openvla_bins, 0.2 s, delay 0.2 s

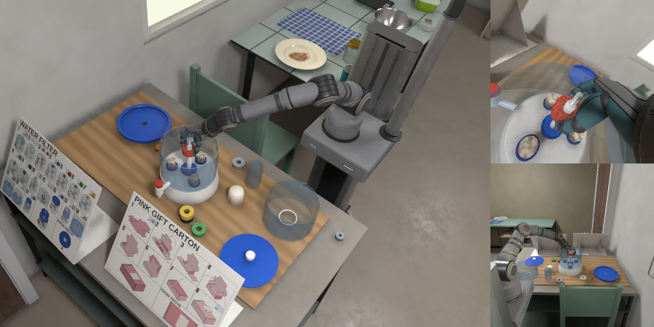R -196 -53 1528, -31 79 53, -68 -57 46, 44, tips 13 8 105, 20 65 105, 5 65 105. Base. Camera 1317, 11 -65 -75

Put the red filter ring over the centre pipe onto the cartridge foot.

126 139 141 128 128 128 92 128 128 128 128 128 128 128 128 128 128 128 128
